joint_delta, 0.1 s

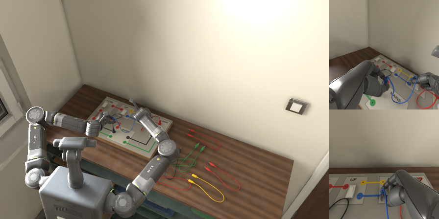R joints 115 25 -105 78 76 -53 102, 692 -54 912, 13 54 -83, 88 -45 -16, 1, tips 11 35 125, 17 57 126, 7 45 63, -10 43 56, -22 42 51. L joints 121 30 -95 120 52 -90 153, 551 48 996, 53 -46 -71, -68 -74 -2, 0, tips 15 -37 124, 16 -60 125, 7 -45 63, -10 -43 56, -22 -42 51. Torso joints 168. Base. Camera -485 -560 2364, 65 19 -74, 29 -96 2

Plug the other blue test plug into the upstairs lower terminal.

R497501499501496502502499t505515495i502486494m500500500r500500500l500500500 Lt501486495i502514495m500500500r500500500l501500500 B500500500
